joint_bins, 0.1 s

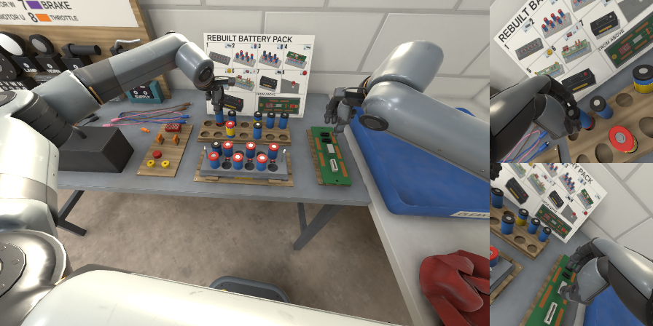R joints 52 72 -42 129 58 -80 60, 560 -172 163, 0 -1 -100, 100 9 0, 37, tips 17 20 123, 26 73 125, 6 74 125, -13 40 67. L joints 70 62 -60 81 -116 65 -137, 682 201 97, -1 0 -100, -100 -9 1, 25, tips 17 -27 123, 25 -68 125, 6 -67 124, -13 -40 61. Torso joints 547. Base. Head 9 52. Camera 125 12 495, 61 10 -78, 16 -99 0

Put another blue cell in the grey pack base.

128 128 128 128 128 128 128 98 128 128 128 128 128 128 128 128 128 128 128 128 133 131 131 131 132 135 127 26 128 128 128 128 128 128 128 128 128 128 128 128 128 128 128 128 128 128
